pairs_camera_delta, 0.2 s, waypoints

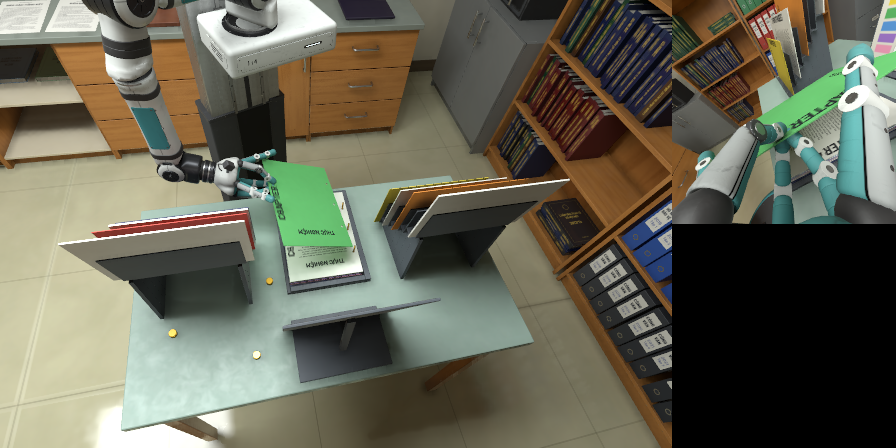R -181 -113 1027, 94 15 30, -32 67 67, 0, tips 0 -8 146, 100 -33 140, 5 5 147, -6 4 147, -100 -32 140. Base. Camera 978, 8 -57 -82

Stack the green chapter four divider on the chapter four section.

position x=-8 y=+13 z=+24 rotation rx=+2.3 ry=+4.4 rz=+3.9 grip=+12 thumb thumb_x=+0 thumb_y=+20 thumb_z=-15 index index_x=+0 index_y=+0 index_z=+0 middle middle_x=-16 middle_y=-16 middle_z=-16 ring ring_x=+15 ring_y=-16 ring_z=-15 little little_x=-1 little_y=+0 little_z=+0 | base forward=+0 left=-1 turn_left=+0.0
